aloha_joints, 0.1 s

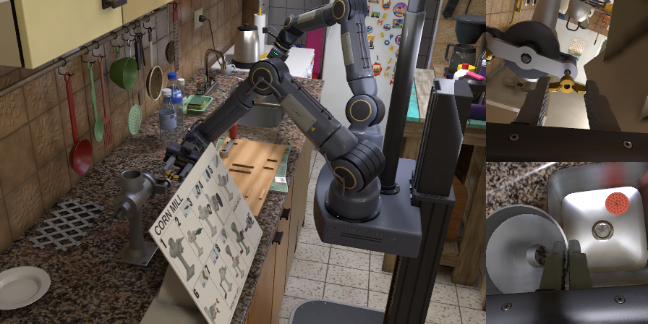R joints 15 17 -33 82 25 53 -59, 477 -525 209, 50 7 -86, 1 -100 -8, 4. L joints -29 65 -31 81 -74 94 -27, 538 311 176, -2 100 0, -97 -1 -26, 37. Torso joints 550. Base. Camera 68 1459 853, 21 -86 -46, -97 -25 3
[-0.514, 1.142, -0.537, 1.415, -1.284, 1.639, -0.480, 0.33, 0.262, 0.298, -0.578, 1.438, 0.443, 0.930, -1.036, 0.04, 0.550, 0.000, 0.000, 0.000]

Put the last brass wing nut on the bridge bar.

[-0.516, 1.140, -0.538, 1.425, -1.291, 1.631, -0.474, 0.22, 0.263, 0.298, -0.578, 1.437, 0.445, 0.932, -1.036, 0.00, 0.550, 0.000, 0.000, 0.000]
